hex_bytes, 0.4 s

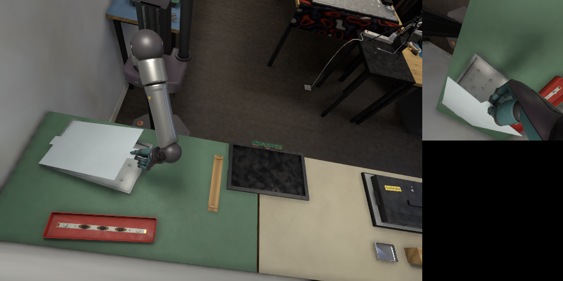R -185 873 372, -93 27 25, 26 96 -6, 0, tips 14 44 122, 22 55 124, 5 54 124, -10 43 56, -22 42 51. Base. Camera 1922, 15 87 46, 99 -16 0

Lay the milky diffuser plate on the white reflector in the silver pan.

800B167C898E7F2806FFF8008008007F37C77E3800800800800800800800800800800800800
